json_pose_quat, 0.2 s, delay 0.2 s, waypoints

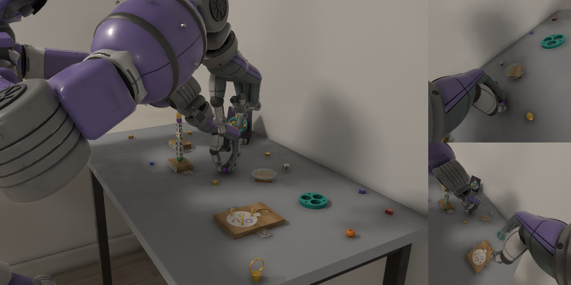R 451 -333 1001, 1 0 -100, 92 39 1, 21, tips 15 22 124, 15 72 125, 7 43 74, -10 40 66. L 563 -116 819, 0 0 -100, -100 -1 0, 5, tips 14 -35 125, 24 -56 126, 6 -54 125, -10 -40 62. Base. Camera 98 -922 1214, 45 83 -34, 88 -47 0
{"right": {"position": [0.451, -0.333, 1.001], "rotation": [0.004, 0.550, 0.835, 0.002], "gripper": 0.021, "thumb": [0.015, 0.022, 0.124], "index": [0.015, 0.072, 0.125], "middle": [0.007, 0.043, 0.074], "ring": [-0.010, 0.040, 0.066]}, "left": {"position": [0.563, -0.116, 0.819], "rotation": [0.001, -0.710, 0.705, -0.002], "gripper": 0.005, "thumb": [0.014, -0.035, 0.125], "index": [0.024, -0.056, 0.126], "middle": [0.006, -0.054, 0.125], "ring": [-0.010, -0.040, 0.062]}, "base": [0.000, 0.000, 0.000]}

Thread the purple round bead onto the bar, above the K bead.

{"right": {"position": [0.451, -0.332, 1.001], "gripper": 0.022, "index": [0.015, 0.072, 0.126], "ring": [-0.010, 0.041, 0.066]}, "left": {"position": [0.556, -0.099, 0.888], "rotation": [0.001, -0.706, 0.708, 0.001], "gripper": 0.000, "thumb": [0.016, -0.046, 0.122], "index": [0.023, -0.050, 0.124], "middle": [0.006, -0.051, 0.123], "ring": [-0.010, -0.041, 0.057]}}
